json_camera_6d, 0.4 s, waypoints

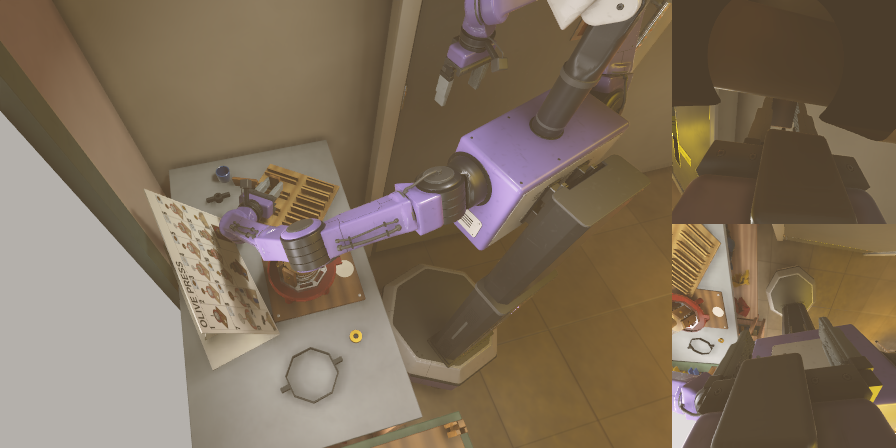R 283 -311 957, -2 52 86, 83 -46 30, 94. L -189 -117 1246, 35 -60 72, -93 -31 19, 32. Base. Camera 1085, 2 -52 -86
{"right": {"position": [0.283, -0.311, 0.957], "rotation": [-0.551, -0.719, 0.423, 0.834, -0.464, 0.298], "gripper": 0.094}, "left": {"position": [-0.189, -0.117, 1.246], "rotation": [-0.112, 0.737, 0.666, -0.930, -0.314, 0.192], "gripper": 0.032}, "base": [0.000, 0.000, 0.000]}

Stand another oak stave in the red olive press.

{"right": {"position": [0.283, -0.311, 0.957], "rotation": [-0.551, -0.720, 0.423, 0.835, -0.463, 0.298], "gripper": 0.094}, "left": {"position": [-0.190, -0.117, 1.247], "rotation": [-0.112, 0.737, 0.667, -0.930, -0.314, 0.191], "gripper": 0.048}, "base": [0.000, 0.000, 0.000]}
